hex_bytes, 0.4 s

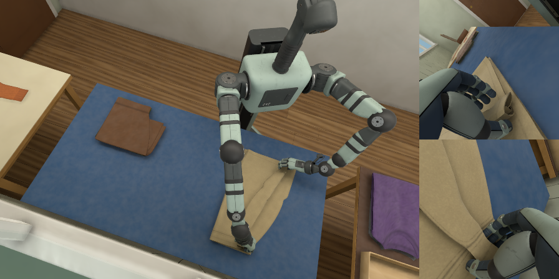R 226 1149 41, -29 95 -9, 90 25 -35, 37, tips 13 15 104, 18 64 105, 4 64 105, -10 64 102. L 469 1149 398, -25 96 7, 90 26 -35, 37, tips 13 -15 104, 17 -64 105, 3 -64 105, -11 -64 102. Base. Camera 1175, 7 91 42, 100 -7 0

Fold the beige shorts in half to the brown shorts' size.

8298BC7C86E084B8448DC8008008008008008008008008008008008007DB8B07D56E08127C78CD800800800800800800800800800800800800800800800
